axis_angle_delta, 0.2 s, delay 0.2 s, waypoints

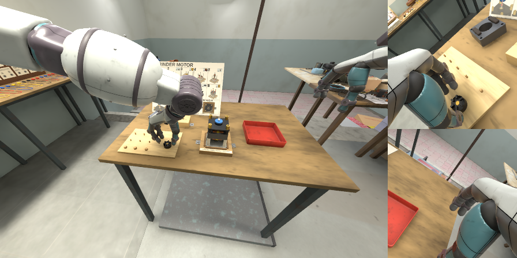R 726 -449 220, -1 0 -100, 100 -5 -1, 90, tips 22 3 153, 34 113 155, 9 113 154. L 657 151 52, 0 0 -100, -32 -95 0, 45, tips 21 -25 153, 34 -91 155, 9 -90 154. Base. Head 4 38. Camera 265 6 419, 79 6 -61, 7 -100 0

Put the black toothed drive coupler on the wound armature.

right position: 0.0 0.0 0.0; rotation: -0.11 -0.84 -0.53 0.8; gripper: 9.0; thumb: 0.0 0.0 0.0; index: 0.0 0.0 0.0; middle: 0.0 0.0 0.0
left position: 0.0 -0.1 -2.2; rotation: -0.25 -0.71 0.66 0.3; gripper: 4.5; thumb: 0.0 0.0 0.0; index: 0.0 0.0 0.0; middle: 0.0 0.0 0.0
base: 0.0 0.0 0.0
